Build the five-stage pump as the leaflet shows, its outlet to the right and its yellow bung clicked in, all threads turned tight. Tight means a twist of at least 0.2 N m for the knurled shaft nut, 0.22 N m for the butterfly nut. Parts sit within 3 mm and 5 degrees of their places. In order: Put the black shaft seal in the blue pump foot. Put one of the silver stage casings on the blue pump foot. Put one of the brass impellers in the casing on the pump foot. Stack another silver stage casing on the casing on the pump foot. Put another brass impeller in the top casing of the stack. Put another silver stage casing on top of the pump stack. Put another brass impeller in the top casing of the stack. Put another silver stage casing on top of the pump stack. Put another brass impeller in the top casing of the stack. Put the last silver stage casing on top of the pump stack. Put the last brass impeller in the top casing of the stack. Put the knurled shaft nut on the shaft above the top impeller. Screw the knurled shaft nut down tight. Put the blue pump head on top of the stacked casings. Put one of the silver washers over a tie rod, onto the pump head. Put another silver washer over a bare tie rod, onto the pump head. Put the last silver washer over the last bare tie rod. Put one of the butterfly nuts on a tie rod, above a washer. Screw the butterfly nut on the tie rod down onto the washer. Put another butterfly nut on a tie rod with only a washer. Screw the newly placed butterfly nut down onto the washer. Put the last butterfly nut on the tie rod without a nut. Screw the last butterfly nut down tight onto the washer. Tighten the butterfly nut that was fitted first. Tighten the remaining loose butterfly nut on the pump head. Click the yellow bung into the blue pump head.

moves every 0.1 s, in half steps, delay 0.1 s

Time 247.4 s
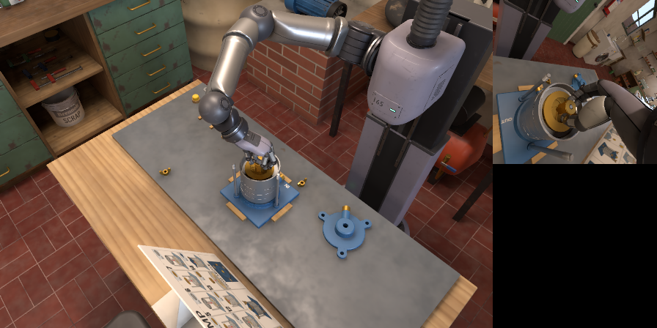C551 R503686396500600500597500477024t512521604i520557605m505558605r492536550e504633468

Rr500499501
Ri500501500m501501500r500499503
Rr500499504
Rt501503501i500496500m500495500r500499504
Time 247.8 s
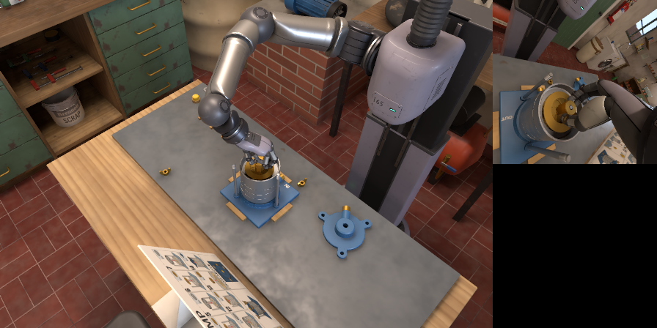C551 R503685396500600500598500482024t512521604i520558605m505558605r492534553e504633466

R502498502500502500500m500495500
R502498502500504500500t500504500
Rt500504499i500499499m500499499
R502500502500520500500t501510497i499496498m500497498r500500498
